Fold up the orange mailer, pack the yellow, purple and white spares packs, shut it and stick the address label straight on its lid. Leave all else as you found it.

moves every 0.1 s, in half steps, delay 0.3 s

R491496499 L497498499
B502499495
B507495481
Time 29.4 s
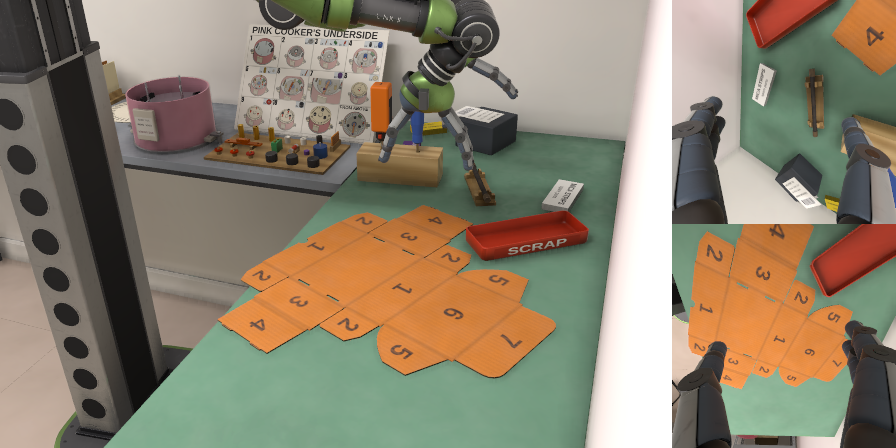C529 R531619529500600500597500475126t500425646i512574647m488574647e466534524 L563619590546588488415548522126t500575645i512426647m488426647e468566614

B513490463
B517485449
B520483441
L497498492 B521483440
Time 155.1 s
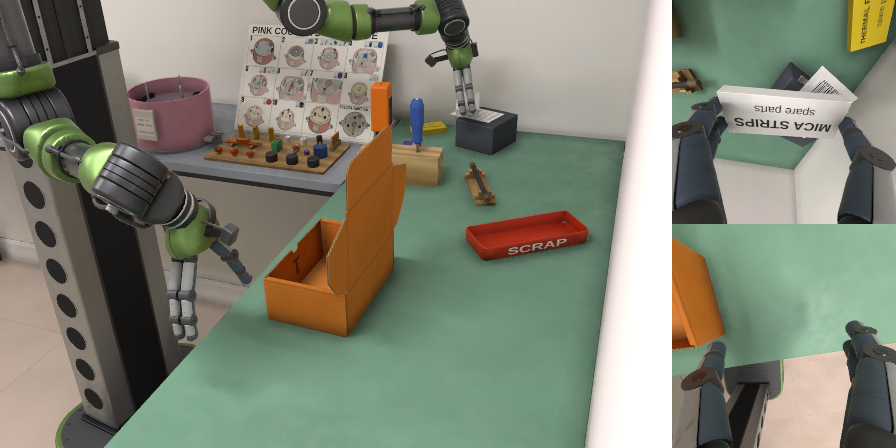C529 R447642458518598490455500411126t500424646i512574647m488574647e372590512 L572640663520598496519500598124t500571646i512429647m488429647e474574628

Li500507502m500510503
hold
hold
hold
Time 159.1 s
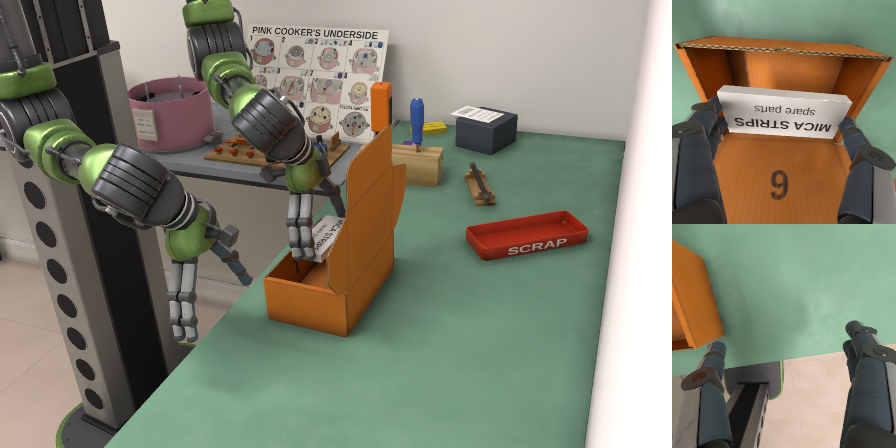C529 R447642457518598491455500411126t500424646i512574647m488574647e372590513 L485642506519598491544499590124t500571646i512429647m488430647e436581576

hold
hold
L501500502
hold
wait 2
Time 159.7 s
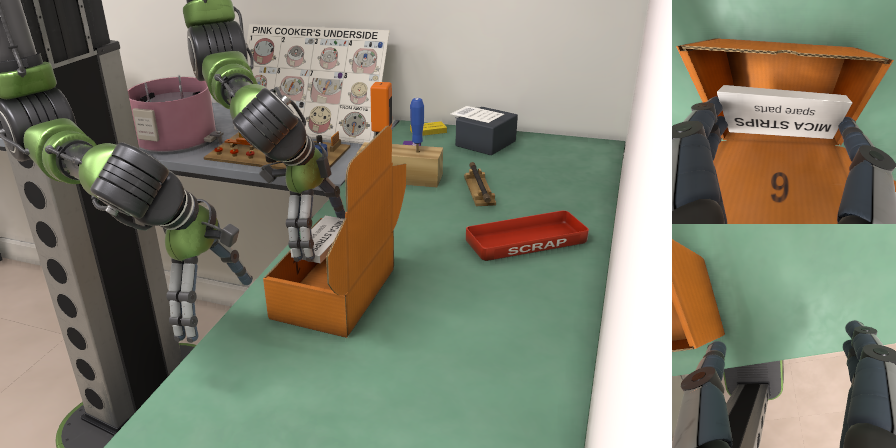C529 R447642458518598491455500411126t500424646i512574647m488574647e372590513 L485642506518598491544500590124t500571646i512429647m488430647e436581576

L501518502
L501542502497502499500
L503576501
L503598501
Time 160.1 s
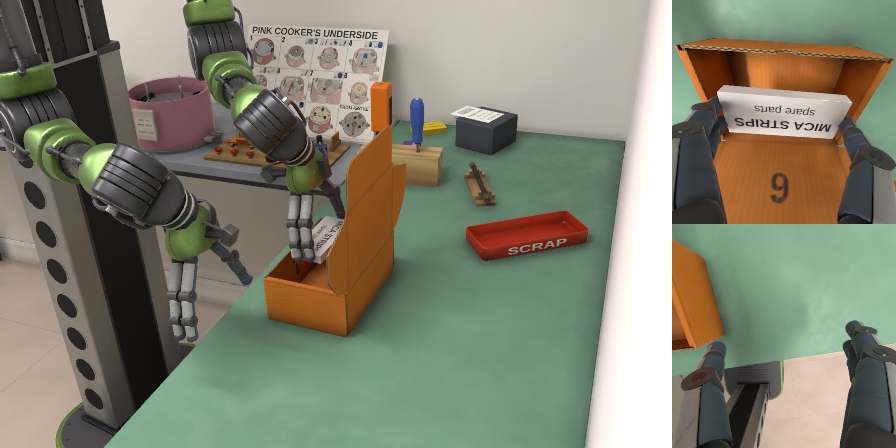C529 R447642458518598491455500411126t500424646i512574647m488574647e372590513 L485643506518598491544500590124t500571646i512429647m488430647e436581576

L503596501
L501582502
L501562502
L499546503
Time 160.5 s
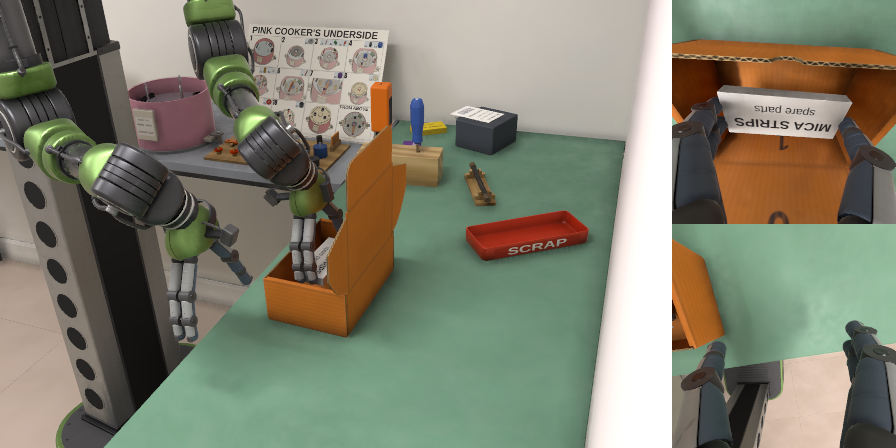C529 R447642458518598491455500411126t500424646i512574647m488574647e372590513 L486657506519598491545500589124t500571646i512429647m488430647e438579573

L499526503
hold
hold
hold
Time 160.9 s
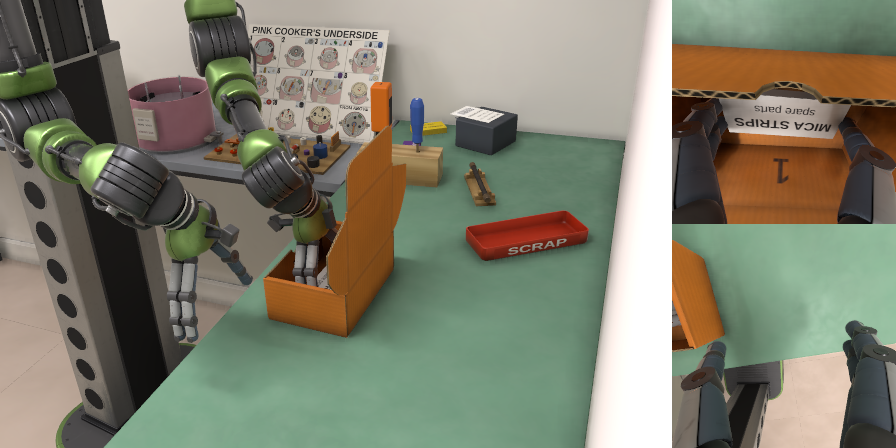C529 R447642458518598491455500411126t500424646i512574647m488574647e372590513 L486667506519598490545500589124t500571646i512429647m488430647e439577569

hold
Lt500495502i500503501m500505502
Lt500499500i500500501m500500501
Lt500501500i500498500m500499500
Lt500503500i500498500m500498500
Lt500504500i500497499m500497499
Lt500506497i500494497m500494497
Li500496497
Lt500503498i500497498
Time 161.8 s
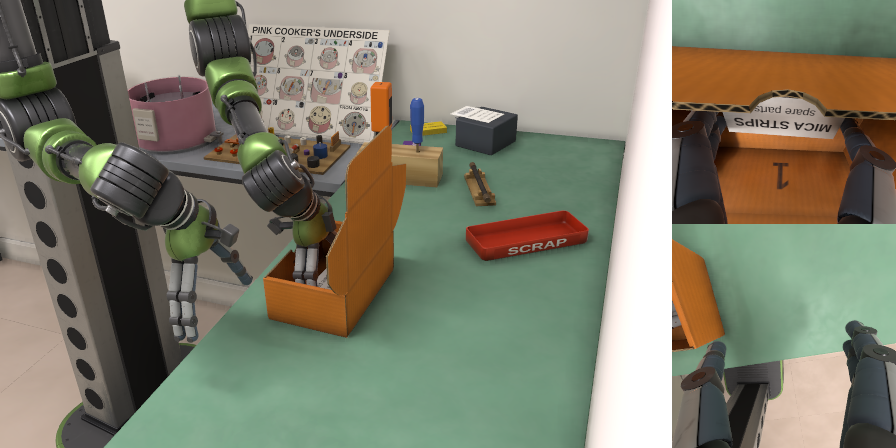C529 R447642458518598491455500411126t500424646i512574647m488574647e372590513 L486667506519598490545500589126t500574645i512426646m488427647e439576569

hold
Lt500501500
hold
hold
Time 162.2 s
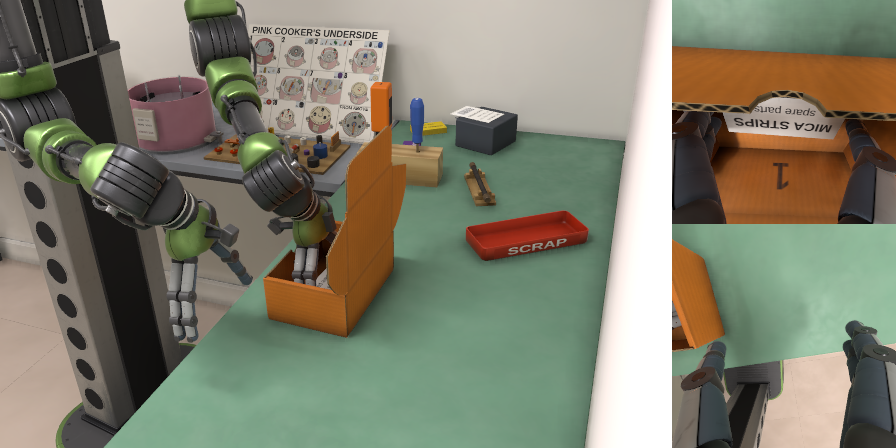C529 R447642458518598491455500411126t500424646i512574647m488574647e372590513 L486667506519598490545500589126t500580643i512421644m488421644e439576569

L499484503
L497460503
L497422503
L496386506
L502364518493496498500
L516366545481488494500
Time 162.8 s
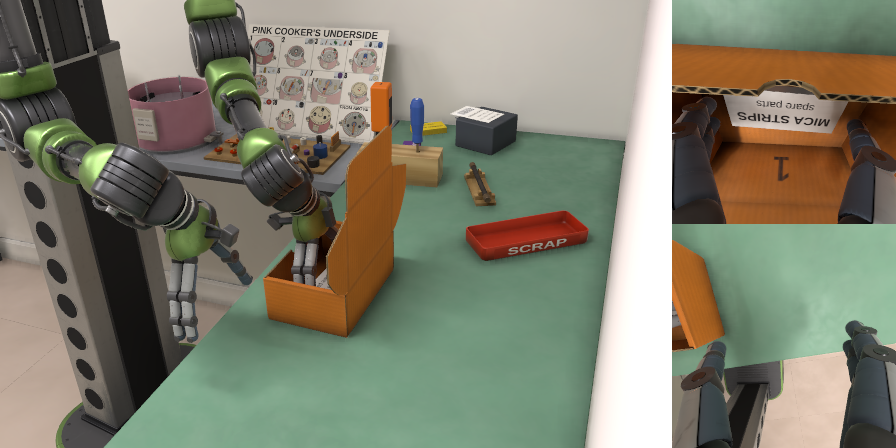C529 R447642458518598491455500411126t500424646i512574647m488574647e372590513 L485661506519598490545500589126t500580643i512421644m488421644e438578572

L537384578469476490500
L557408609462466488500
L570428628457456488500
L577440638456448490500
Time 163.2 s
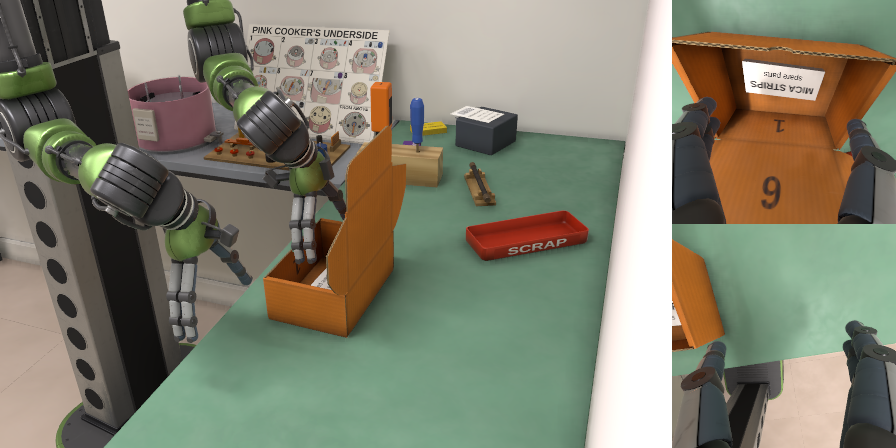C529 R447642457518598491455500411126t500424646i512574647m488574647e372590513 L488640511522596482540508591126t500580643i512421644m488421644e435584584

L581448641455442493500
L580452639456438495500
L580456639456432497500
L581460637455426499500
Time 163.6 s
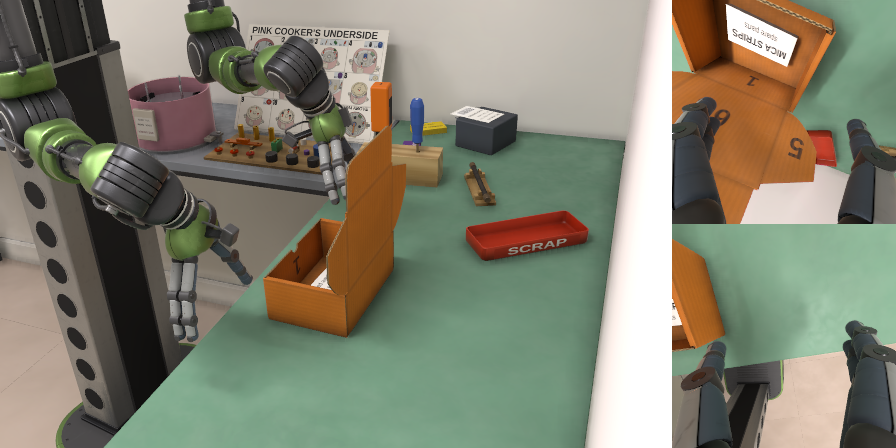C529 R447642458518598491455500411126t500424646i512574647m488574647e372590513 L501629532534588467514530594126t500580643i512421644m488421644e430589604

L587464634452422502500
L590470631450418503500
L597474627449416506500
L600478623447416506500
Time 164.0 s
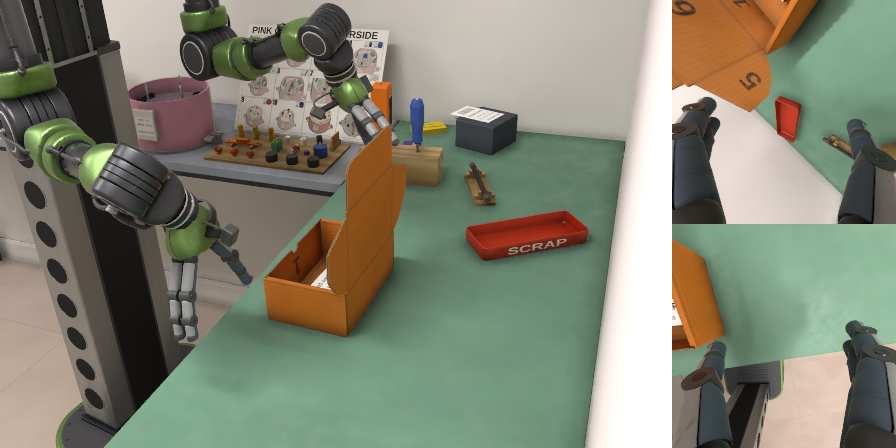C529 R447642458518598491455500411126t500424646i512574647m488574647e372590513 L516622555549578461477554581126t500580643i512421644m488421644e425591613

L605480619446416509500
L607482619446416509500
L606484621446418511500
L604484624445418513500
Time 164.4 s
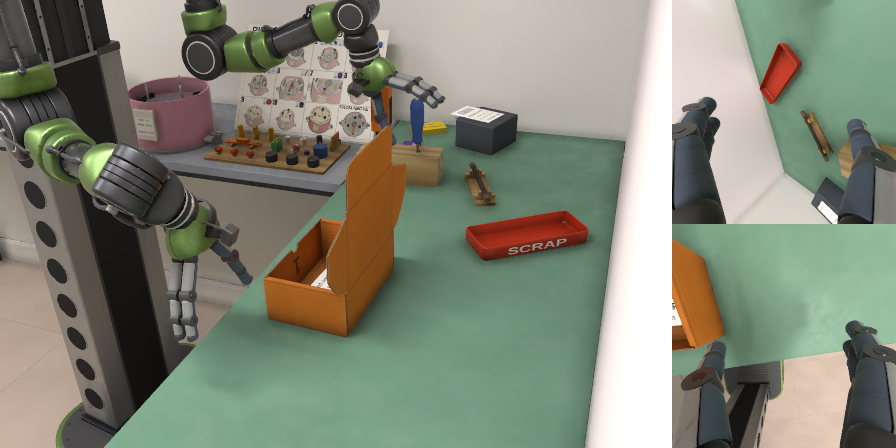C529 R447642458518598491455500411126t500424646i512574647m488574647e372590513 L533617576564569467444572540126t500580643i512421644m488421644e428590613

L599486628444420516500
L593490634445420520500
L581496641447420523500
L566502648448422527500
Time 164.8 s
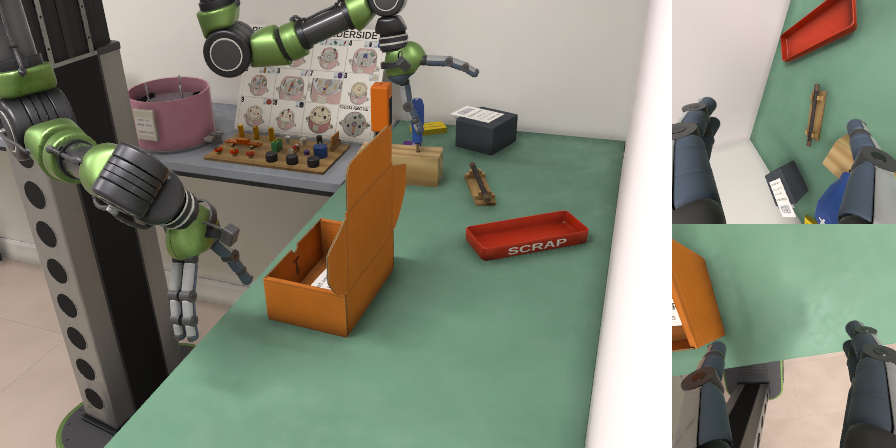C529 R447642458518598491455500411126t500424646i512574647m488574647e372590513 L552615596572566478431571485126t500580643i512421644m488421644e440589615

L542516651450422533500
L516532651452424539500
L486552643458430543500
L458570630466438546500
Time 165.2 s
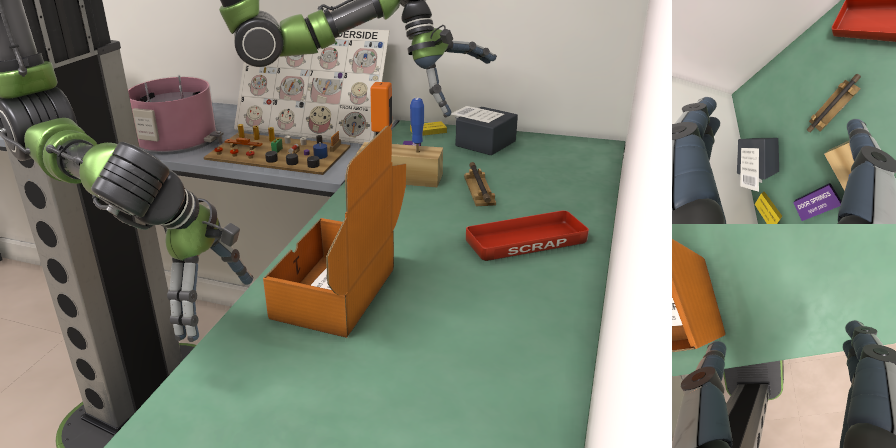C529 R447642458518598491455500411126t500424646i512574647m488574647e372590513 L564616621569572490440548436126t500580643i512421644m488421644e453585622

L433586609473446548500
L415596588479454548500
L403602567484464544500
L397606550490472542500
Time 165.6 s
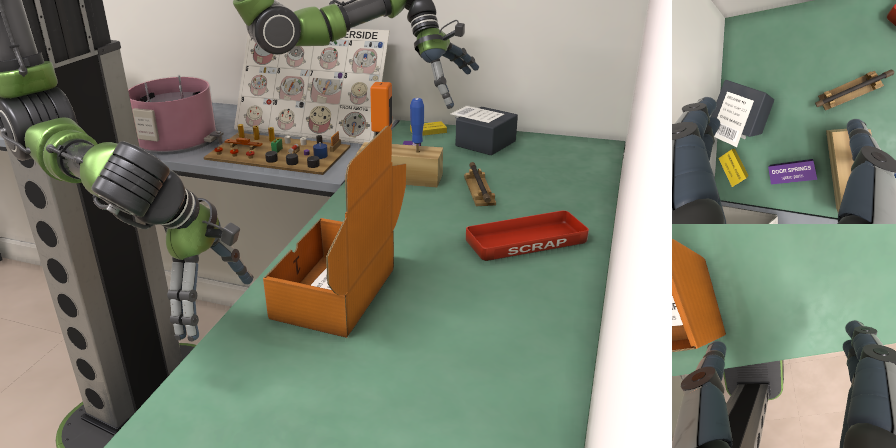C529 R447642458518598490455500411126t500424646i512574647m488574647e372590513 L559627644550587495462517409126t500580643i512421644m488421644e458582630

L403600533494480536500
L423586517497488527500
L448562508498494518500
L472534504
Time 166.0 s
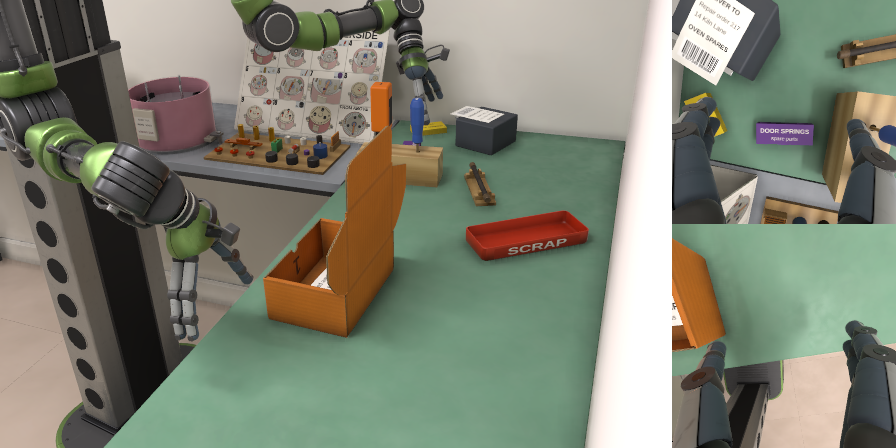C529 R447642458518598490455500411126t500424646i512574647m488574647e372590513 L543645654528596496477502403126t500580643i512421644m488421644e455583634

hold
hold
hold
hold
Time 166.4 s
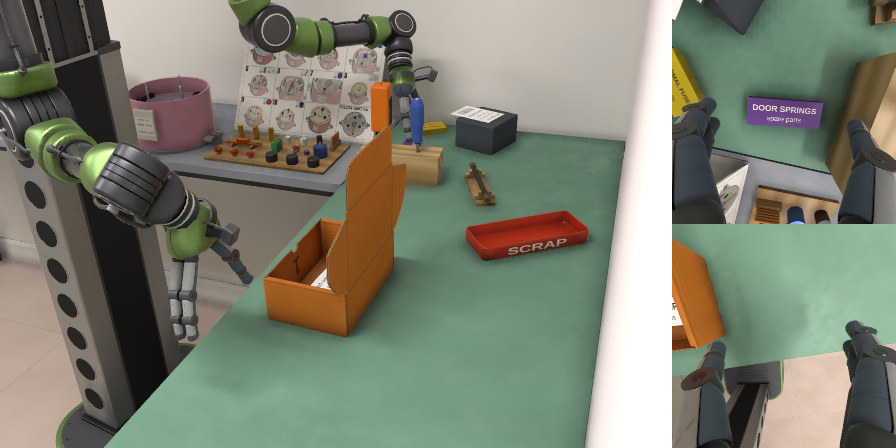C529 R447642458518598490455500411126t500424646i512574647m488574647e372590513 L536653655520598495480499402126t500580643i512421644m488421644e454583634

hold
hold
L497496497
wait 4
L493518498t500499501
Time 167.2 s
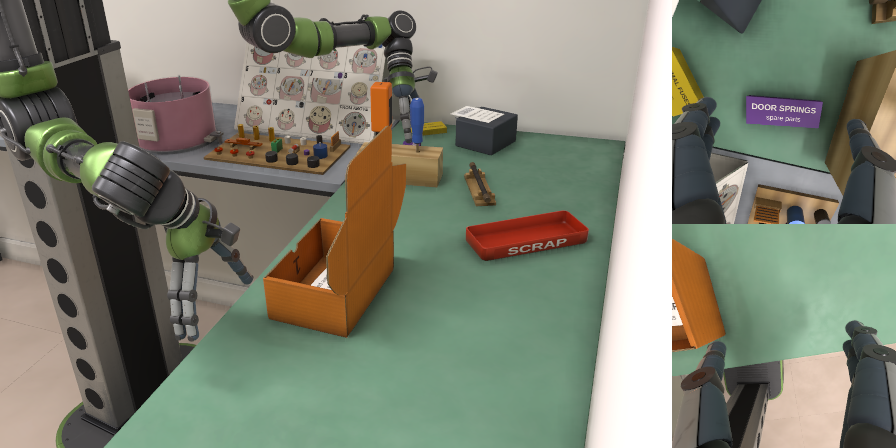C529 R447642458518598490455500411126t500424646i512574647m488574647e372590513 L536653655520598495480500402126t500580643i512421644m488421644e454583634

L489538498t500495502i500503501m500502501
L486554497502498499500t500499501i500499500m500499500
L489558498t500496501i500503501m500503501
L493556498t500501500i500501501m500502501
L496548499t500498501
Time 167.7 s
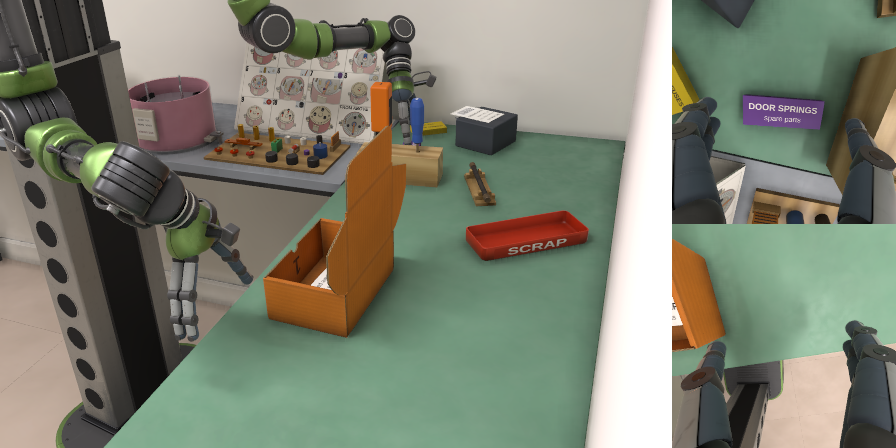C529 R447642458518598490455500411126t500424646i512574647m488574647e372590513 L535658655520598496480500402126t500577644i512422644m488422644e454583634

L497532499t500501500
hold
L497504499
hold
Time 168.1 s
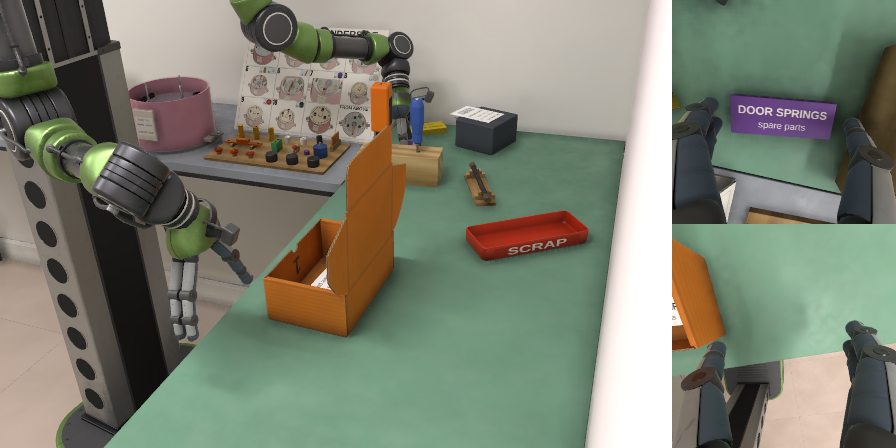C529 R447642458518598490455500411126t500424646i512574647m488574647e372590513 L534667654520598496481500402126t500577645i512423645m488424645e455582635

hold
Lt500495501i500504501m500502501
Lt500487501i500512501m500510501
Lt500489501
Lt500489500i500512501m500513501
Lt500499501i500502501m500501501
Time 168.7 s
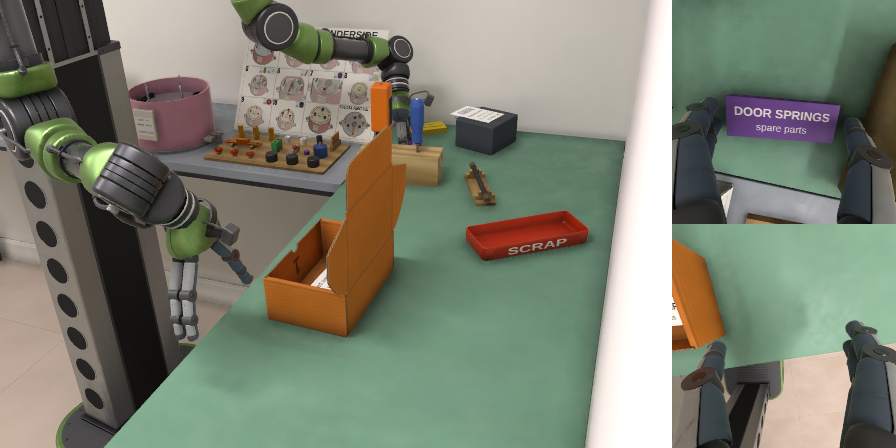C529 R447642458518598490455500411126t500424646i512574647m488574647e372590513 L534668654521598496481500402126t500574645i512426646m488425645e456582635

Lt500495502i500504502m500502502
Lt500491503i500506502m500505502
Li500507502
Lt500491502i500508502m500508502
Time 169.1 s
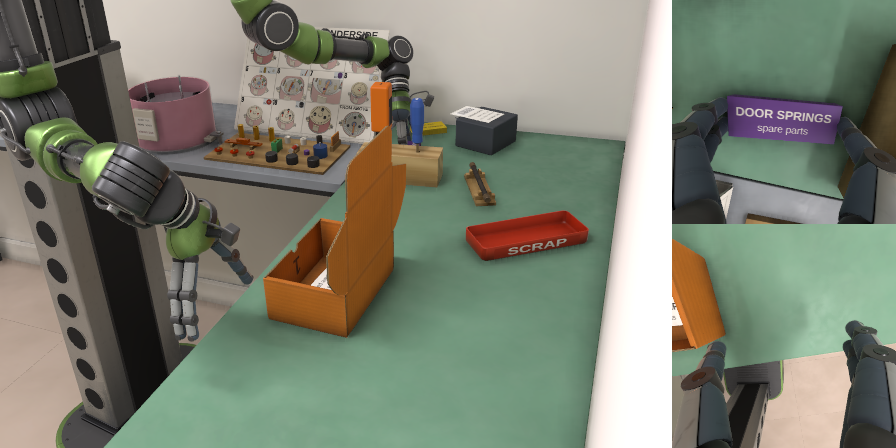C529 R447642458518598490455500411126t500424646i512574647m488574647e372590513 L534668654521598496481500402117t500568645i512433646m488433646e456582635

Li500509502
hold
Li500508502
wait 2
L498494501
L498476501
L498456501
L500434500
L505420502501500497500
